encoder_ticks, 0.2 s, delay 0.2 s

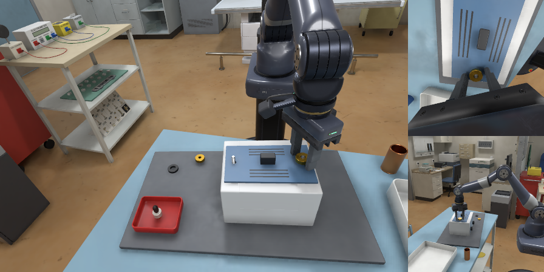R joints -7 50 60 0 70 63, 619 68 953, -1 1 -100, -83 -55 0, 40. Torso joints 507. Base. Camera 1026 -7 1345, -73 -25 -63, -23 97 -12
1972,2613,2735,2053,2848,2764,40,507,0,0,2048

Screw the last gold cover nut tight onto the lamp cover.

2016,2501,2865,2047,2718,2566,44,507,0,0,2048
